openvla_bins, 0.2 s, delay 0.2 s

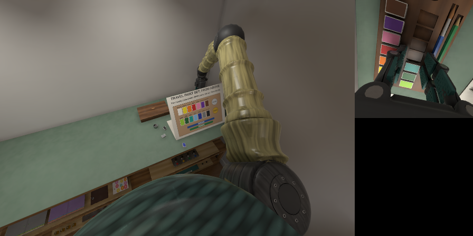R 200 -227 1135, 0 68 74, 40 67 -62, 38. Base. Head -33 48. Camera 726, 0 -67 -74

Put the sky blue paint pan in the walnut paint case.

128 125 125 128 128 128 81 128 128 128 128 128
